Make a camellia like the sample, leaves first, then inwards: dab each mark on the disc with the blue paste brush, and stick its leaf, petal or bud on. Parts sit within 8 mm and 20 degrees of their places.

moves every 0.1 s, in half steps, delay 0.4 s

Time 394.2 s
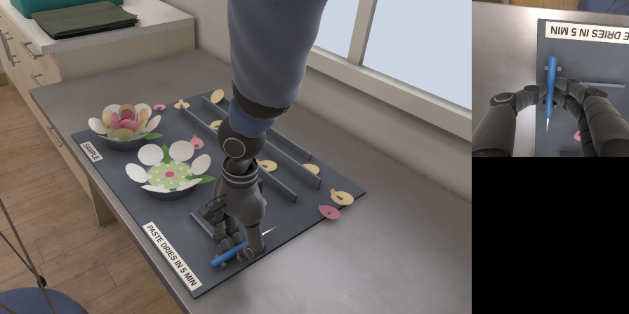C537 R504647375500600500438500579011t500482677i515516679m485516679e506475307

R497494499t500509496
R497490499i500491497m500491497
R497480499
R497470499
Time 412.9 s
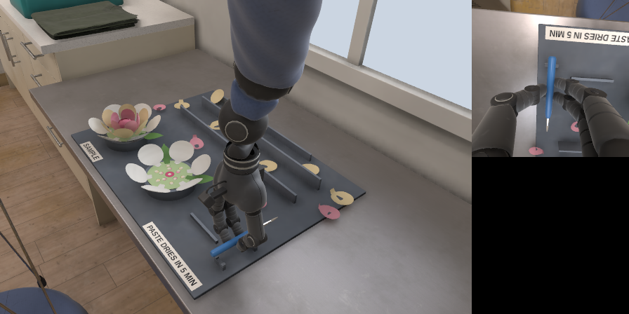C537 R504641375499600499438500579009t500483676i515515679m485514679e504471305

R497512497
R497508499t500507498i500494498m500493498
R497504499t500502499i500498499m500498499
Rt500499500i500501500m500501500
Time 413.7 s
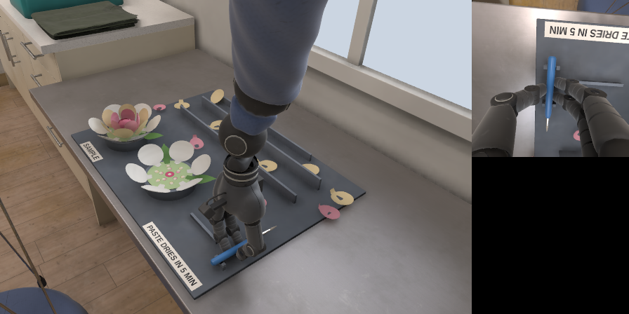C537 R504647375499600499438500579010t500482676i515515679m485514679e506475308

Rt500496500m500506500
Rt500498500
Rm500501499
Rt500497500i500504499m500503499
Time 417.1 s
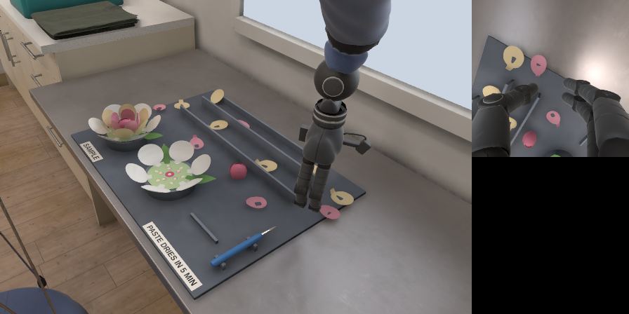C537 R546636404500600500462500408045t500465677i515533678m485534678e513483323

R543504532499432498500i500502500m500502500
R541504526499440498500t500499500i500501500
R535504522499448498500
R525506518500460500500
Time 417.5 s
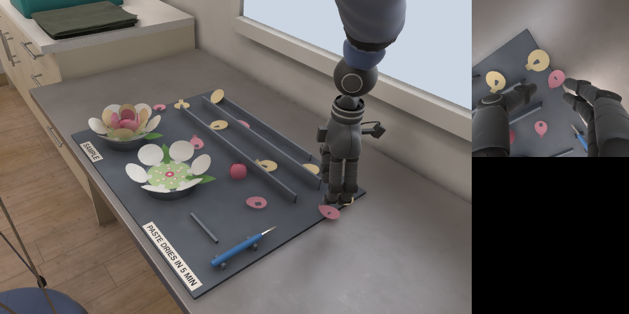C537 R557637411500600500512500401049t500463677i515535678m485535678e516487331

R516506513500472500500
R509504507499486498500
R502502504501494497500
hold
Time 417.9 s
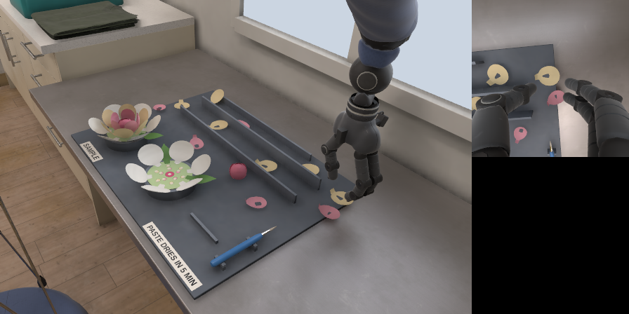C537 R565639416500600500548500412051t500463677i515536678m485536678e518490339

hold
hold
hold
R497506497498500501500
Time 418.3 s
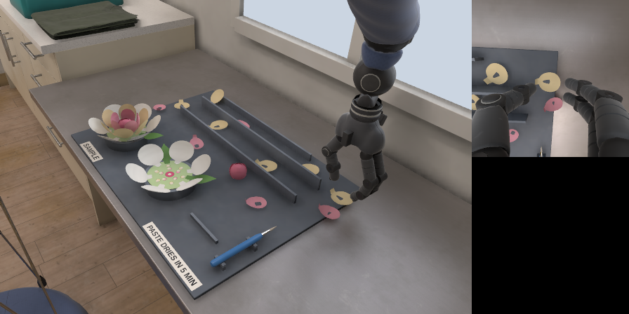C537 R568640418500600500560500420051t500462677i515536678m485536678e519492342

R498516494
R496524495501500502500
R497526497
R494522502
R495514504
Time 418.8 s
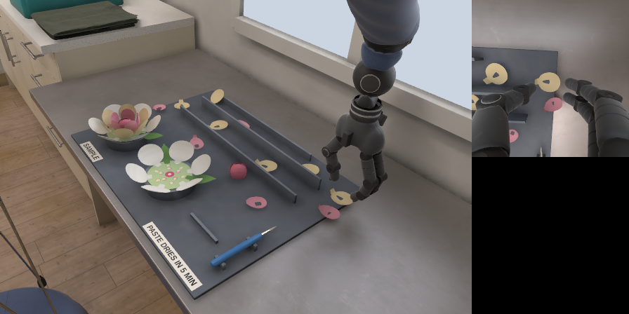C537 R568641418501600500560500420051t500462677i515536678m485536678e519492343

R493506505
R493502503t500501500i500499500m500499500
R491500506t500504499i500497499m500497499
R491498506t500504500i500496500m500496500
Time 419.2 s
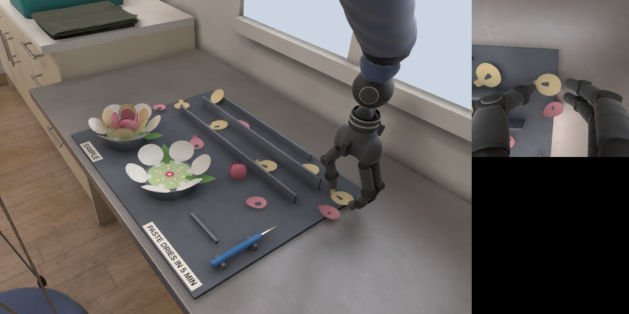C537 R567647418499600500560500420051t500462677i515536678m485536678e519495345

R492498507t500505500i500495500m500495500
R492496507t500501500i500499500m500499500
R492496507t500503500i500498500m500498500
R491494506t500505500i500495500m500495500
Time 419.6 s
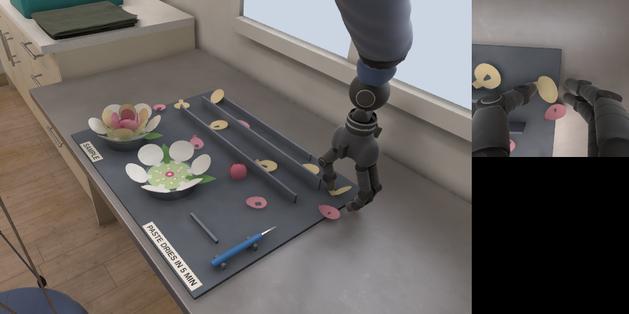C537 R567649419499600500560500420050t500463677i515536678m485536678e519496346

R493490505
R496484502t500505500i500495500m500492500
R498480501t500505500i500495500m500495500
R496480502t500505500i500495500m500495500
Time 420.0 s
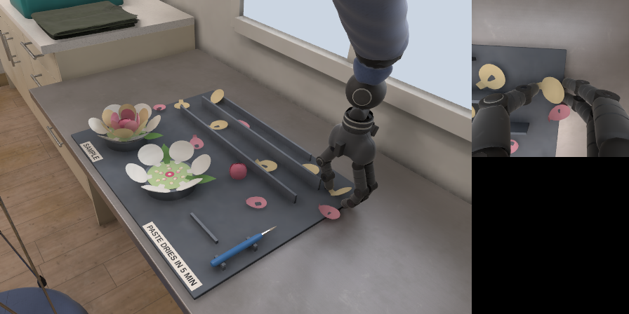C537 R565649421500600500560500420042t500467676i515532678m485532678e519496347

R494480502t500505500i500495500m500495500
R494480502t500505500i500495500m500495500
R497482503t500505500i500495500m500495500
R496484502t500505500i500495500m500495500
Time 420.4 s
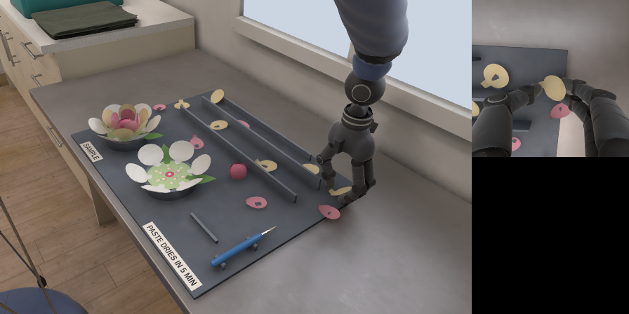C537 R565647421500600500560500420030t500473676i515526678m485526678e519495346

R496486502t500505500i500495500m500495500
R496488500t500505500i500495500m500495500
Rt500501500i500499500m500499500e505496513
Rt500503499i500498499m500498499
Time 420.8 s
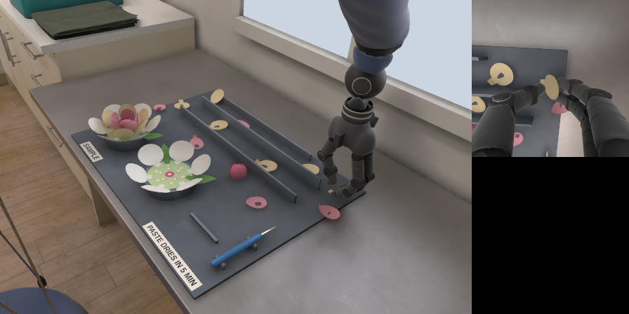C537 R564643422500600500560500420017t500480676i515520678m485519678e519494345

R498494501t500501500i500498500m500498500
Rt500503499m500498499
Rt500502501m500498501
Rt500504500i500496500m500496500
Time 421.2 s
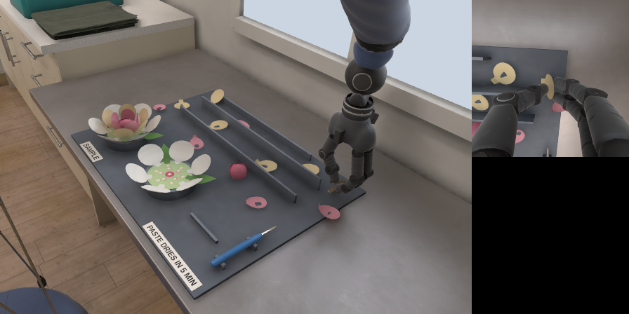C537 R564642422500600500560500420006t500485676i515515678m485514678e519492345

Ri500495500
Rt500504500i500495500m500495500
R497494499t500501500i500500499m500499500
R497490499t500502499i500500499m500499499
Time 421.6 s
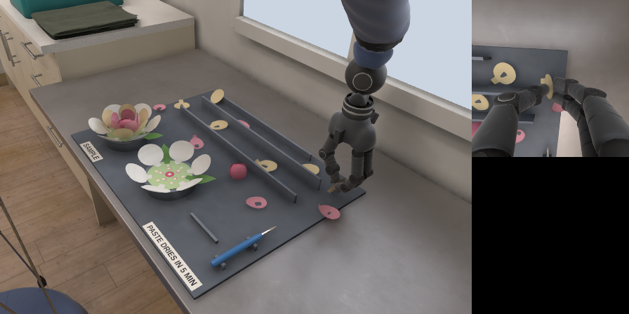C537 R564642422500600500560500420002t500488676i515513678m485512678e520492345

R497486499
R497484499t500504499i500497500m500497499
R497478499t500503499
R497470499i500496499
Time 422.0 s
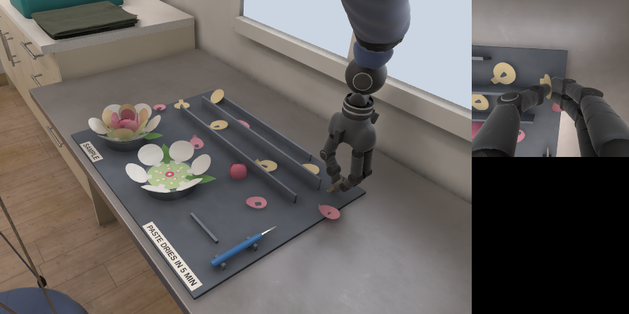C537 R564641422500600500560500420000t500490677i515510678m485509678e520492345

R498464501
R496464502
R496474502
hold
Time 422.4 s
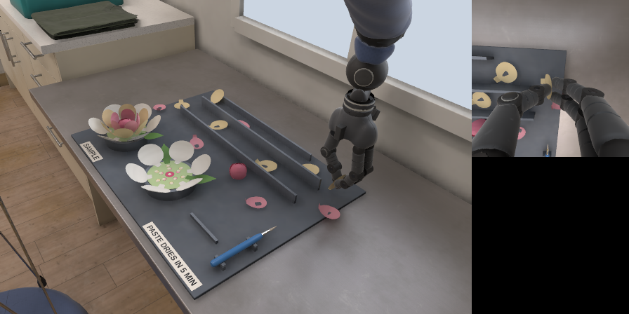C537 R564639422500600500560500420000t500491676i515510678m485509678e519490343

hold
hold
hold
hold
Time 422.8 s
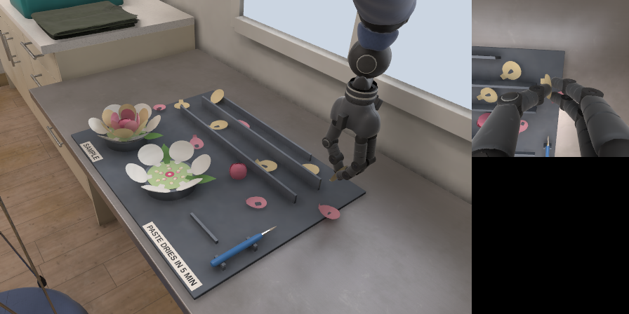C537 R564633422500600500560500420000t500491677i515510678m485509678e519488341

R497496497
hold
hold
R497496499
hold
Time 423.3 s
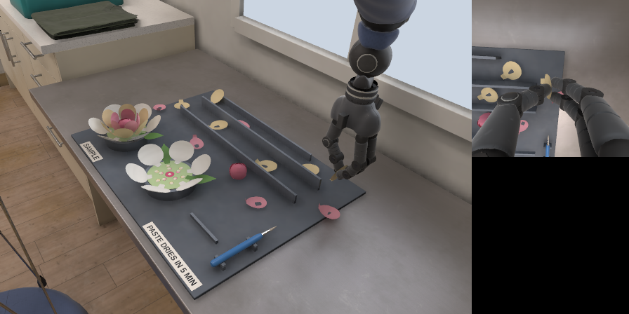C537 R564632422499600500560500420000t500491677i515510678m485509678e519488341

R493494499
R472482496502502499500
R444472495504506500500
R412470491507510501500
R388476490508512503500
R377482490510514504500
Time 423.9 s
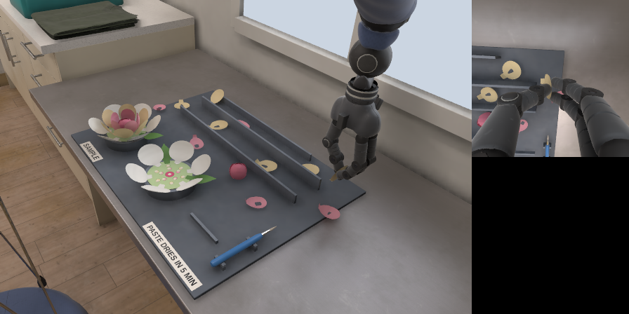C537 R564632422499600500560500420000t500491677i515510678m485509678e519488341

R375486490511514506500
R377490490511514506500
R377494490511514506500
R375496490511514506500
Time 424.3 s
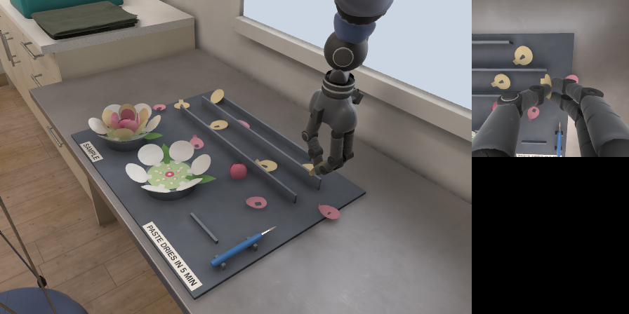C537 R548627420499600504555504416000t500491677i515510678m485509678e516484330

R374498489511514506500
R376500488509514507500
R374504489509512507500
R376508488509512507500
